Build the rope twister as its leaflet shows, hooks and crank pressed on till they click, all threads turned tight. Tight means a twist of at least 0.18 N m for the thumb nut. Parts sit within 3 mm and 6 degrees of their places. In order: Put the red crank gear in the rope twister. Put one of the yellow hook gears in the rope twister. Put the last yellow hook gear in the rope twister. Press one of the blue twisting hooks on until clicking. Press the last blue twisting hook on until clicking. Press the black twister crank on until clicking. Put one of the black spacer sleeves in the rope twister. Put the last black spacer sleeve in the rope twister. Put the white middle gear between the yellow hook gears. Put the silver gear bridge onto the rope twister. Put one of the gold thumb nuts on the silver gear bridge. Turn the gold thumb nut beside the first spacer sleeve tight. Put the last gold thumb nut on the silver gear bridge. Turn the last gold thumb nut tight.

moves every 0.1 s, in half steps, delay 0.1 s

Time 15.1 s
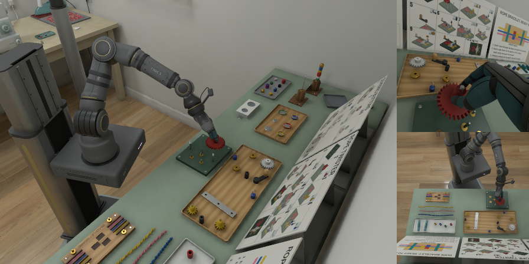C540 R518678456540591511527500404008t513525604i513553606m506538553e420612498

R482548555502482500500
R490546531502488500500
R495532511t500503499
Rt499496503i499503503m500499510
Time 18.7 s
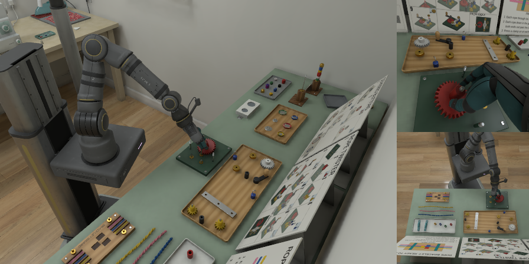C540 R509690459544584531528520406018t513518605i513560605m506537563e416605488

Rt500506500i500496500
Rt500506500
Rt500505500i500496500
Rt500504500i500496500
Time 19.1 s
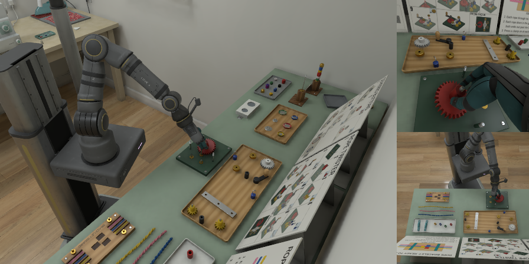C540 R509690459544584531528520406012t513523605i513557605m506537563e416605488

Rt500499500i500496500
Rt500505498m500500499
Rt501511496i502491497m500500497
Rt501517495i502487496
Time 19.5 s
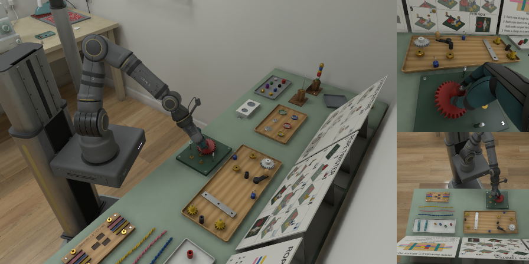C540 R509690459544584531528520406010t513523605i513555605m506537562e416605488

Rt501514496m500500497
Rt501514496i502487496m500500497
hold
Rm500500497
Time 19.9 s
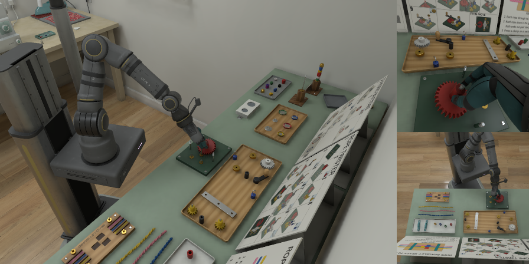C540 R509690459544584531528520406008t513526604i513555605m506537558e416605488

hold
hold
R502486500498498501500m500500498
R505472503493498504500
R511466513484494508500
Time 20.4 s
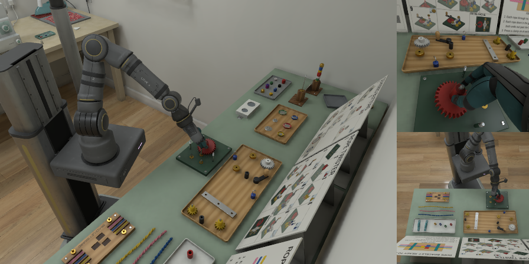C540 R509690459544584531528520406008t513526604i513555605m506537555e416605488

R518472521474490514500i502486495m500501498
R524480529467488517500
R525488531463486518500
R522500528465488516500
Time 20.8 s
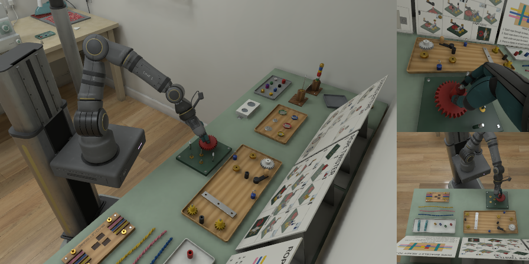C540 R511686462537590523531511406008t513526604i513555605m506538553e415608494

R517508523472490514500
R511510513482494508500
hold
hold
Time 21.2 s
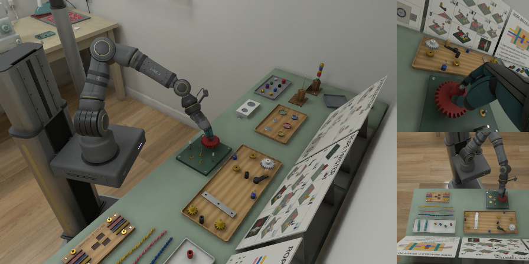C540 R514686465529595509536498407008t513526604i513555605m506538552e418614501

hold
R500500498
hold
R501502496501500502500
R501506496503500503500
R501510496
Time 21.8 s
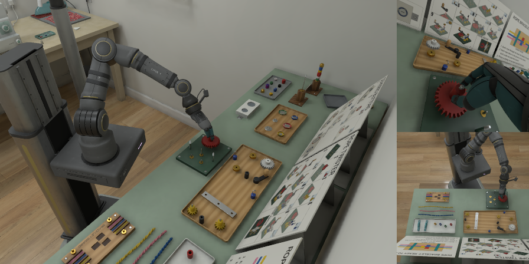C540 R514687466528596508537496407008t513526604i513555605m506538552e418615502

R500512498503500503500
R500512498
R500514498
R500514498
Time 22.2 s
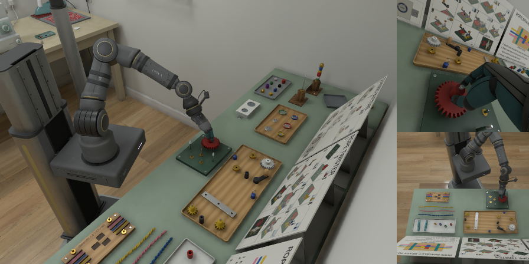C540 R514689465527596509537498407008t513526604i513555605m506538552e419615501

R500514498
R500512498
R500514498
R500514498
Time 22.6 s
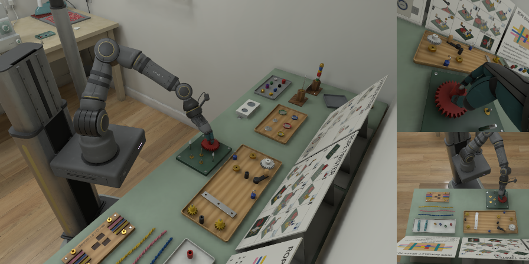C540 R514691465527596509537499407008t513526604i513555605m506538552e420615502

R500514498
R500510498
R500506498
hold
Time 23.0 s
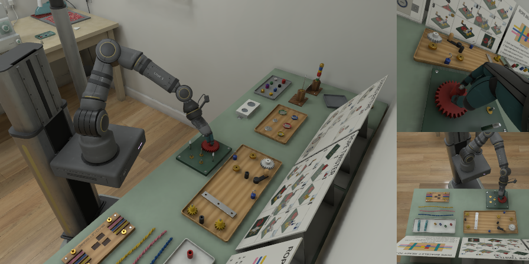C540 R514693465527596509537499407008t513526604i513555605m506538552e421616502

hold
R500504498t501507498i500493498
Rt500501500i500500501
Rt500499500i500501500
Rt500499500i501501500
Rt500498500i500502500
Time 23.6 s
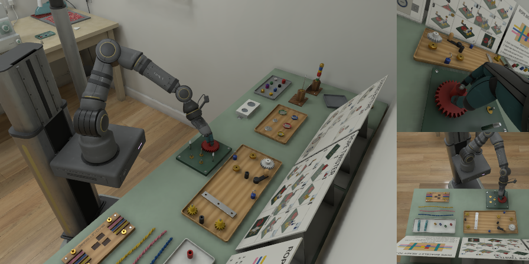C540 R514694465527596509537499407010t513524604i513556605m506538552e421616503

Rt500497500i500503500
Rt500497500i500503500
Rt500496500i500501500m500499502
Ri500501500m500499505
Rm500498506
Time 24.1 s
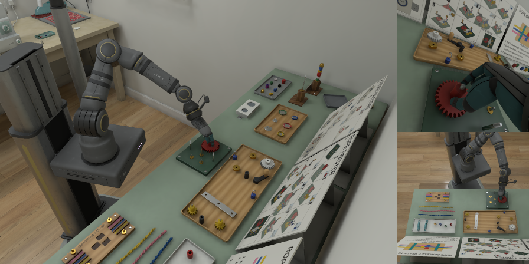C540 R514694465527596509537499407015t512520604i513559605m506538553e421616503

R497490495m500499506
R492474492500502500500t500499500m499500505
R486456472500506498500
R485448443501512496500
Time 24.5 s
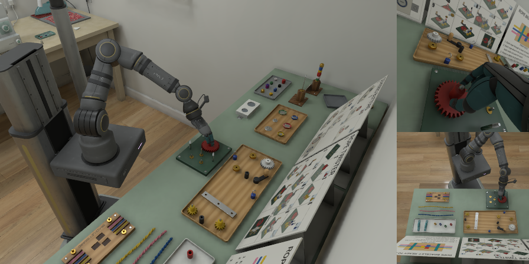C540 R514693465527596509537499407017t512519604i513560605m505536560e421616502

R485448410503516495500t501502500i500499500
R488458382503520495500t501507499i500494499m500500499
R490468366503522495500t500502500i499498500m500500501
R492476356501524494500t500507499i500494499m500500499e537478451
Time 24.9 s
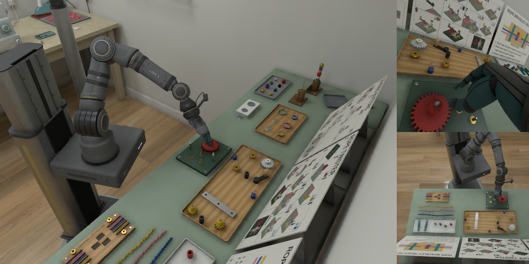C540 R512685454530595508530499404014t513521604i513558605m505536561e419612498

R493484352501524494500t500498501i500502501m500500501
R495488353501524494500
R495492353501524494500
R497494353500522492500t500498500
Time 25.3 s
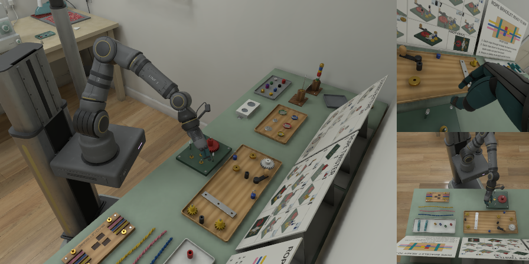C540 R511681431533594505517500401012t513522605i513558606m505536562e426608489

R499500354500522492500
R501504352500522492500
R503508354500524492500
R502514356499524494500
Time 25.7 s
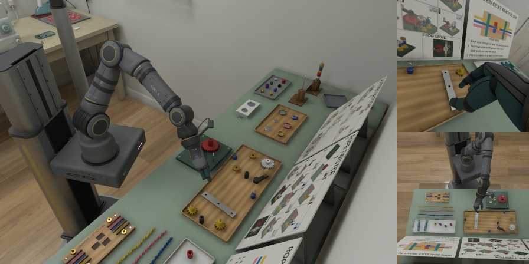C540 R511681407537593502504500400015t513520605i513559606m505536562e435608479

R504520367499522494500
R506526384499520494500
R510532410499516494500
R513536439499514494500
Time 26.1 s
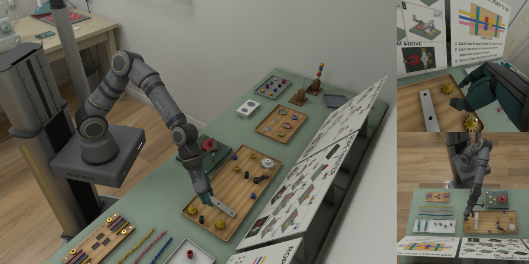C540 R512684385540591497492500400015t513520605i513559606m505536562e445612468

R512532466
hold
R503508495
R500502498
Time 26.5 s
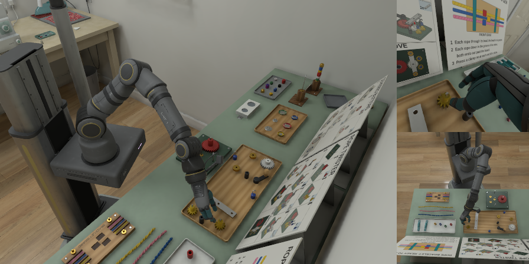C540 R514689377542590494486500401015t513520605i513559606m505536562e451616463

hold
hold
R506510499
R515522499
R521536499
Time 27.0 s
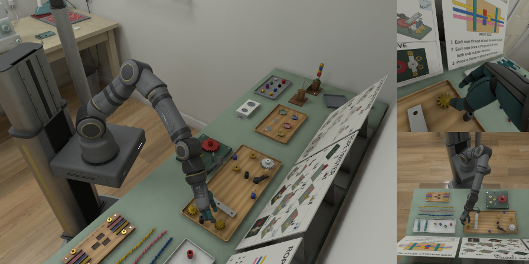C540 R514689377543590494485500401015t513520605i513559606m505536562e452617463

R523542499
R519538498
R515532498
R509520498
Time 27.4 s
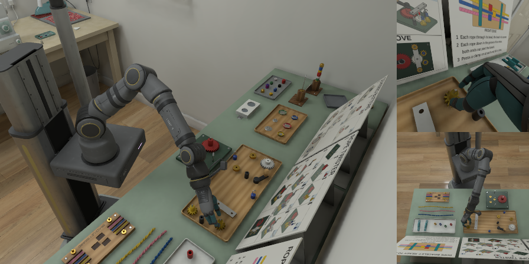C540 R517695377542590494485500401015t513520605i513559606m505536562e455621462

R504510499500500500500
hold
Rt500503500i500495500
Rt500506500i500493500
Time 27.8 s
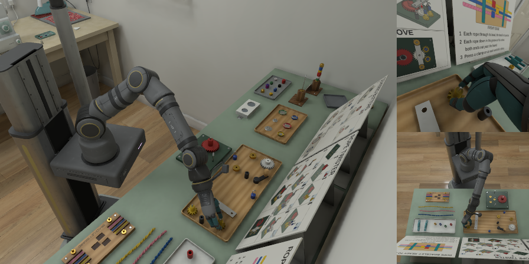C540 R518698377542590494485500401015t513520605i513559606m505536562e457623462

Ri500493500
Rt500505500i500493500
Rt500504500i501493500
Rt500501500i500496499
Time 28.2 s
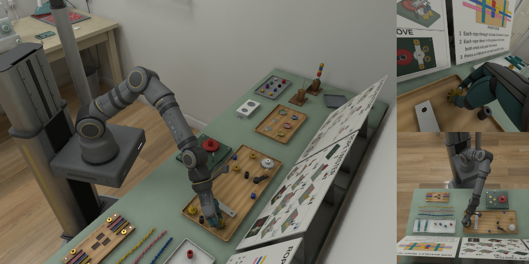C540 R518698377542590494485500401006t513525605i513552606m505536562e457623462

R500500498t500506498i501493497m500500499
Rt501510497i502490496m500500497
Rt501512496i502489496
Rt501513496i501488496m500500497
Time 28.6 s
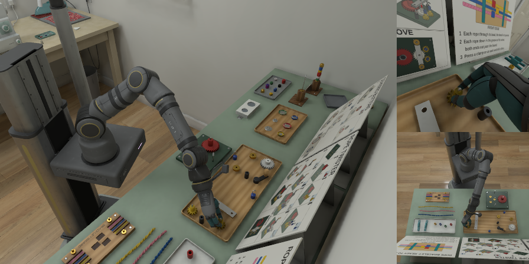C540 R518698377542590494485500401005t513526605i514549606m505536561e457623462

Rm500500497
Rt501511497i502488496
Rm500500497
hold
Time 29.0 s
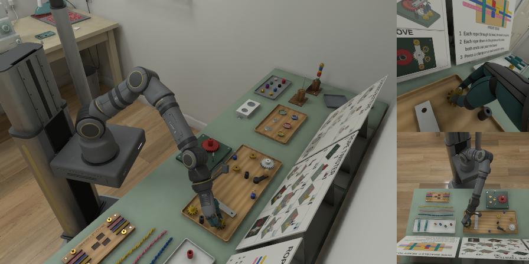C540 R518698377542590494485500401004t513526604i513549606m505536558e457623462

hold
R500484502m500500498
R498468510500498500500
R494454532500496500500
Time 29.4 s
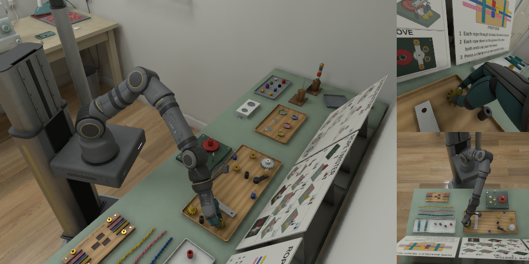C540 R518698377542590494485500401004t513526604i514549606m505537555e457623462

R488452559500492500500m500501499
R482456588500490500500
R479462610500488500500
R476470622500488500500
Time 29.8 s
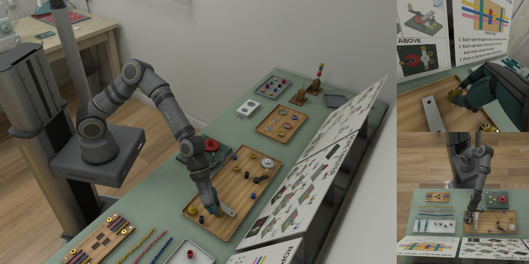C540 R517690384543590495489500401005t513526604i514549606m505537554e451617467

R475474626502488500500
R475480628501488502500
R475482628501488502500
R474488630500488502500
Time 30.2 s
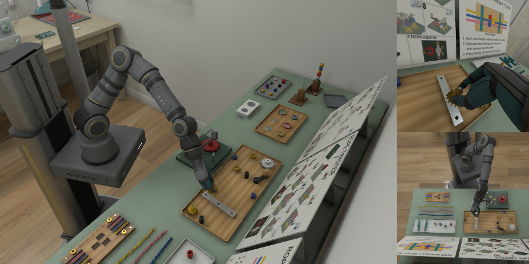C540 R513686404543590498496500400005t513526604i514549606m505537553e440612481

R474490630500488500500
R475496626500488500500
R477502620500488500500
R480508606500490500500
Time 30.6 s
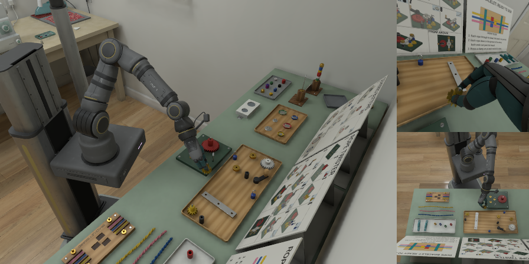C540 R508684425543590501502500400005t513526604i514549606m505537553e427611493

R484514591502490500500
R489520563502492500500
R492526539t502512496m500500499
R497520520
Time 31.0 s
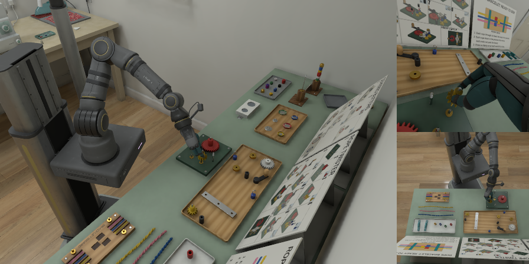C540 R505686441543590503508500400005t513526604i514549606m505537553e418613500

R500512508
hold
hold
hold
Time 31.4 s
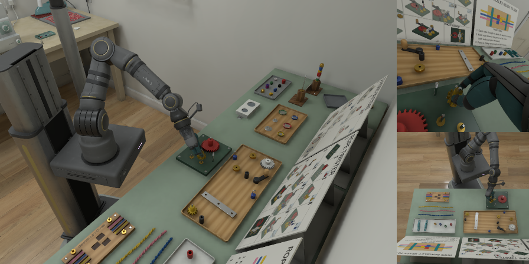C540 R505688444543590504509500400005t513526604i514549606m505537553e418614502

R501500496
R499504496
R498508493
R497512495
R499514496
R500514498
